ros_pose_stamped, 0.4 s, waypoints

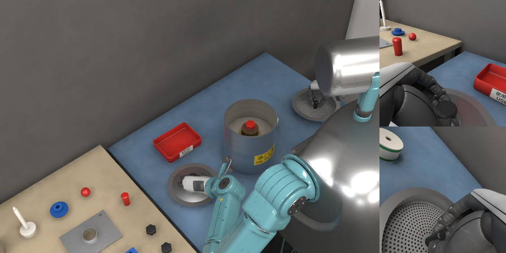R 464 -355 31, 0 0 -100, 97 25 0, 8, tips 15 35 124, 21 60 125, 4 55 125. L 456 236 48, 62 -35 -71, -49 -87 0, 23, tips 15 -28 124, 21 -67 125, 4 -66 124. Base. Camera -305 686 1283, 58 -34 -74, -57 -82 -6
right_pose: {position: {x: 0.4640, y: -0.3548, z: 0.0307}, orientation: {x: 0.610, y: 0.792, z: 0.001, w: 0.000}}
right_gripper: {position: 0.0080}
right_thumb: {thumb_x: 0.0154, thumb_y: 0.0346, thumb_z: 0.1241}
right_index: {index_x: 0.0215, index_y: 0.0605, index_z: 0.1250}
right_middle: {middle_x: 0.0035, middle_y: 0.0547, middle_z: 0.1247}
left_pose: {position: {x: 0.4558, y: 0.2356, z: 0.0477}, orientation: {x: 0.893, y: -0.234, z: 0.371, w: 0.097}}
left_gripper: {position: 0.0235}
left_thumb: {thumb_x: 0.0147, thumb_y: -0.0277, thumb_z: 0.1239}
left_index: {index_x: 0.0208, index_y: -0.0667, index_z: 0.1251}
left_middle: {middle_x: 0.0035, middle_y: -0.0657, middle_z: 0.1245}
base: {forward: 0.0000, left: 0.0000, turn_left: 0.000}

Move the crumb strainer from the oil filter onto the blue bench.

right_pose: {position: {x: 0.4638, y: -0.3548, z: 0.0437}, orientation: {x: 0.610, y: 0.792, z: 0.000, w: 0.000}}
right_gripper: {position: 0.0149}
right_thumb: {thumb_x: 0.0155, thumb_y: 0.0312, thumb_z: 0.1243}
right_index: {index_x: 0.0217, index_y: 0.0646, index_z: 0.1253}
right_middle: {middle_x: 0.0035, middle_y: 0.0597, middle_z: 0.1248}
left_gripper: {position: 0.0088}
left_thumb: {thumb_x: 0.0174, thumb_y: -0.0515, thumb_z: 0.1159}
left_index: {index_x: 0.0204, index_y: -0.0511, index_z: 0.1209}
left_middle: {middle_x: 0.0041, middle_y: -0.0582, middle_z: 0.1218}
